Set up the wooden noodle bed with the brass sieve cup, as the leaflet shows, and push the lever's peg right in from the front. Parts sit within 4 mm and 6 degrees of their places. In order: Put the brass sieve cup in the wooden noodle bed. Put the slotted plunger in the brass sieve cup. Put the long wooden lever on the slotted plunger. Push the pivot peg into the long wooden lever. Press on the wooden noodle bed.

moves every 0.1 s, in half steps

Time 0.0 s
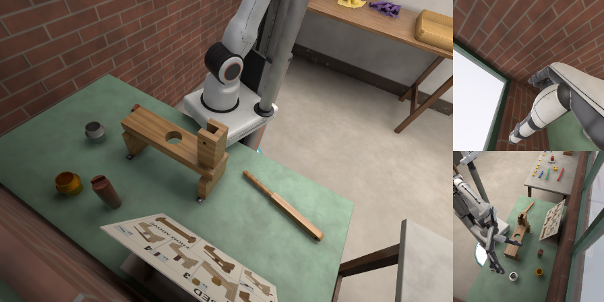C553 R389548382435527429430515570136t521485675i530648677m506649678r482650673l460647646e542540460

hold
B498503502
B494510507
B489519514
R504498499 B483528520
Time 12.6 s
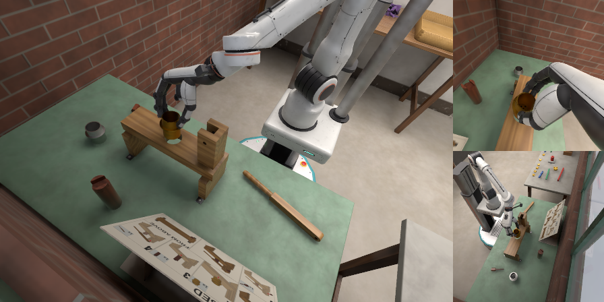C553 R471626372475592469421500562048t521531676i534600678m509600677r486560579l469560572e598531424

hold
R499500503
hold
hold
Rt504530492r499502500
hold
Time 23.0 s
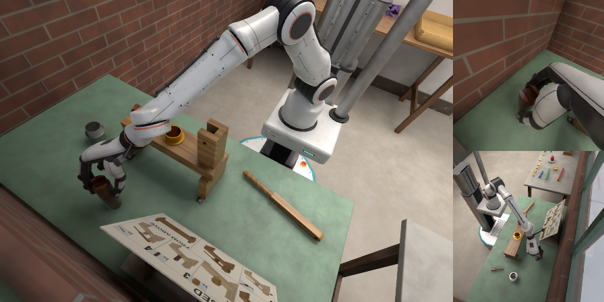C553 R424663326490592463403500526043t522533677i534596678m509597678r486557593l470555584e542556391

Rt502530492i498485496m499486495r500500496
Ri498485496r500500496l501501496
R503484501t502529492i498484496m500486495r500500496l501501496
R503464503500502500500r500501496
R513440513502510499500r500501496l500501497
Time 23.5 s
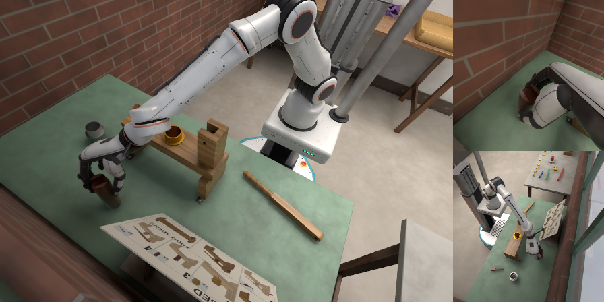C553 R425660326490592463403500526039t521535676i534595678m509596677r486557586l470557578e543554392

R528424526503524497500r500501496l500501497
R540412537503534497500
R549410542503540497500r500501497l500501497
R552408546504542499500
R556406551504544501500r499502498l500501498
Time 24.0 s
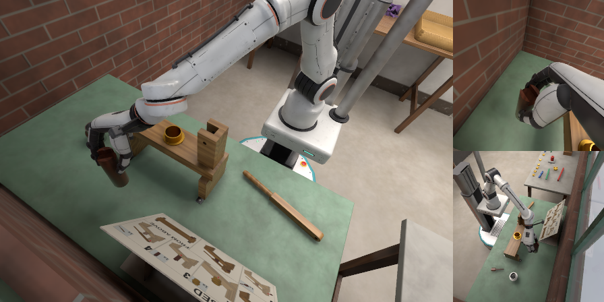C553 R433640336482593468415501552039t521535676i534595678m509596677r486558581l469559574e558544397

R559410554503544501500
R565414558503544501500
R570422561501544502500t503529492r500502499
R574434561498546501500
R577446564499546498500
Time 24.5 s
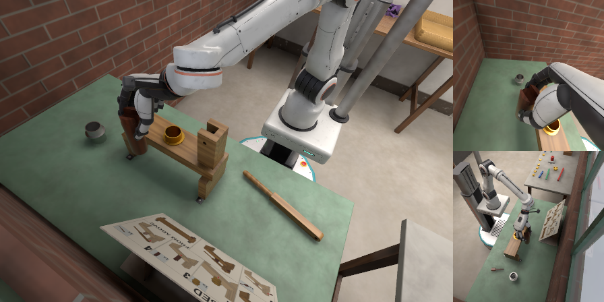C553 R452615353466592479447500585039t521535676i534595678m509596677r486561580l469559572e573536404

R579460564499546498500
R573476557499542496500
R561494549501534496500
R545506537501526496500
R531510527501518496500
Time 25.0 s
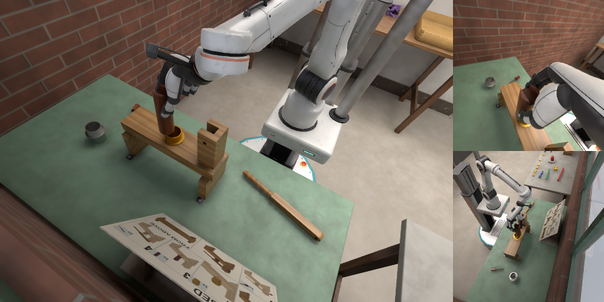C553 R469611368461592490480502598039t521535676i534595678m509596677r486561580l469559572e581533410

R517510518502510495500
R507506508503506497500
hold
hold
hold
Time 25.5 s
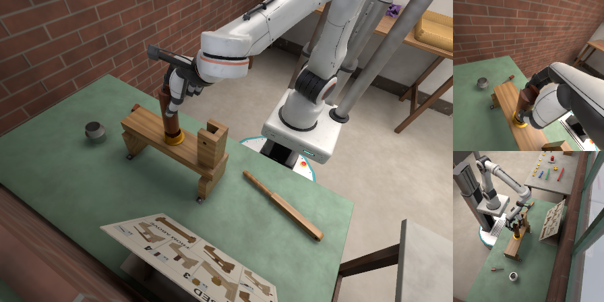C553 R471612370463593493485501599039t521535676i534595678m509596677r486561580l469559572e581533409

hold
hold
R501500502
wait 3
R503500501
R505504502499500503500
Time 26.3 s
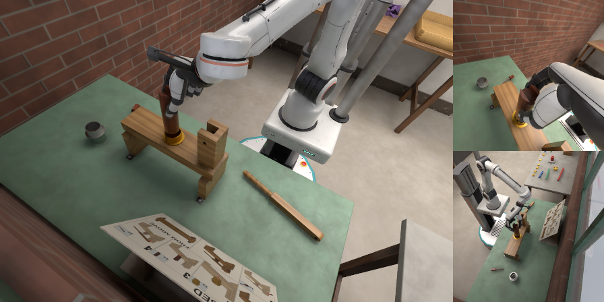C553 R471613370463593493485501599039t521535676i534595678m509596677r486561580l469559572e580533409

R507506502499498503500
R507508502499498503500
R505508502
R504508501
R502506499
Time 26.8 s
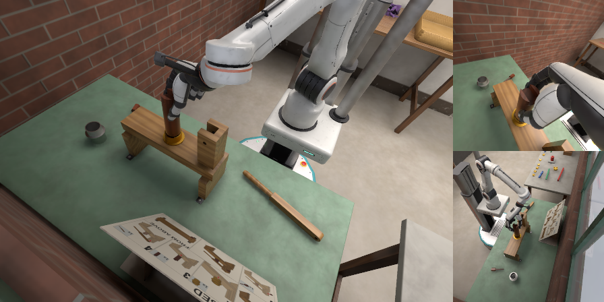C553 R472616370461592492484502599039t521535676i534595678m509596677r486561580l469559572e582533410

R501508502
R501510502
R501510502
R503506501
hold
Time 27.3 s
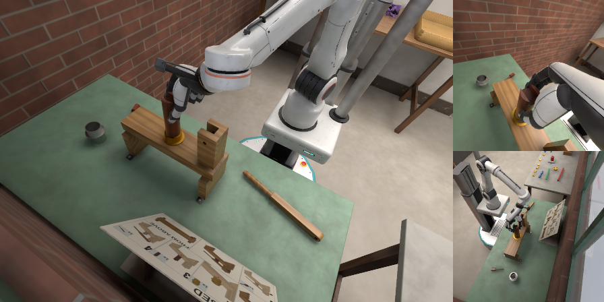C553 R472619371461592492484501599039t521535676i534595678m509596677r486561580l469559572e581533410

R500498500
R500498500
hold
R503506501
R501522502
